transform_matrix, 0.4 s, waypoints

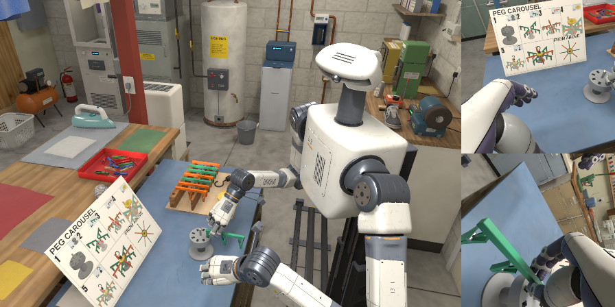R 416 -145 128, 40 -17 -90, 49 87 5, 5, tips 14 36 124, 23 56 125, 6 57 125, -10 43 56, -22 42 51. L 428 122 228, -18 -47 -87, -93 36 1, 96, tips 15 12 123, 21 -106 124, 4 -106 125, -13 -107 122, -28 -104 102. Base. Camera 559 777 1016, -18 -84 -51, -98 21 1
right matrix: -0.777 0.488 0.397 0.416 0.459 0.872 -0.172 -0.145 -0.430 0.048 -0.902 0.128; gripper: 0.005; thumb: 0.014 0.036 0.124; index: 0.023 0.056 0.125; middle: 0.006 0.057 0.125; ring: -0.010 0.043 0.056; little: -0.022 0.042 0.051
left matrix: -0.307 -0.934 -0.184 0.428 -0.809 0.358 -0.467 0.122 0.502 0.005 -0.865 0.228; gripper: 0.096; thumb: 0.015 0.012 0.123; index: 0.021 -0.106 0.124; middle: 0.004 -0.106 0.125; ring: -0.013 -0.107 0.122; little: -0.028 -0.104 0.102
base: 0.000 0.000 0.000

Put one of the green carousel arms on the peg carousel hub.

right matrix: -0.757 0.505 0.415 0.416 0.474 0.861 -0.184 -0.144 -0.450 0.057 -0.891 0.125; gripper: 0.000; thumb: 0.015 0.048 0.120; index: 0.023 0.050 0.123; middle: 0.006 0.051 0.123; ring: -0.010 0.044 0.055
left matrix: -0.308 -0.934 -0.184 0.428 -0.809 0.358 -0.467 0.122 0.502 0.005 -0.865 0.229
base: 0.000 -0.001 0.000
